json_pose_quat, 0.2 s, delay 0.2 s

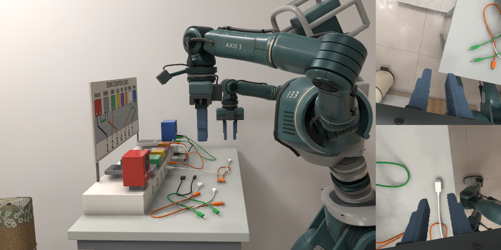R 297 -422 104, 1 -3 -100, -100 -7 -1, 27. L 364 330 242, 0 0 -100, 0 -100 0, 22. Base. Camera 311 1211 392, 10 -99 -14, -100 -9 -3
{"right": {"position": [0.297, -0.422, 0.104], "rotation": [0.008, 0.730, -0.683, 0.013], "gripper": 0.027}, "left": {"position": [0.364, 0.330, 0.242], "rotation": [0.001, 1.000, 0.001, 0.001], "gripper": 0.022}, "base": [0.000, 0.000, 0.000]}

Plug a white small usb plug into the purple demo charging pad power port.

{"right": {"position": [0.298, -0.421, 0.096], "rotation": [0.015, 0.721, -0.692, 0.020], "gripper": 0.023}}
